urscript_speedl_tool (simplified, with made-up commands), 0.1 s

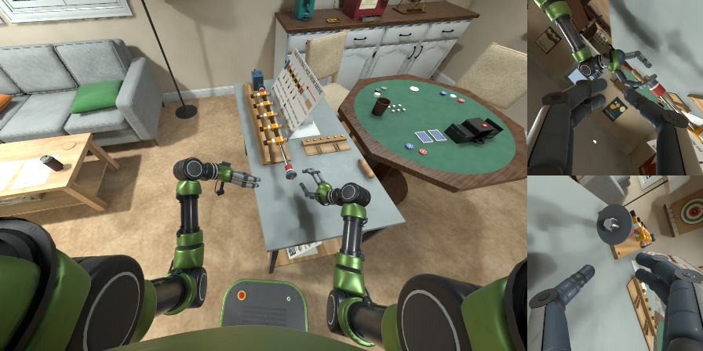R 181 689 463, -53 27 81, 18 -89 41, 52, tips 0 -35 146, 12 34 147, -12 34 147. L -32 591 388, 96 27 -10, -11 66 74, 22, tips 0 20 146, 12 -19 146, -12 -19 147. Base. Camera 1543, 0 82 57, 100 0 0

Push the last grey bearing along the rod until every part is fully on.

right: speedl(in_tool([-0.022, 0.008, 0.019, 0.09, 0.20, -0.17]), a=5)
right: rq_move(150)
right: set_thumb([0.000, 0.000, 0.000])
right: set_index([0.000, 0.000, 0.000])
right: set_middle([0.000, 0.000, 0.000])
left: speedl(in_tool([0.000, 0.000, 0.000, 0.00, 0.00, 0.00]), a=5)
left: rq_move(210)
left: set_thumb([0.000, 0.000, 0.000])
left: set_index([0.000, 0.000, 0.000])
left: set_middle([0.000, 0.000, 0.000])
set_base([0.000, 0.000, 0.00])
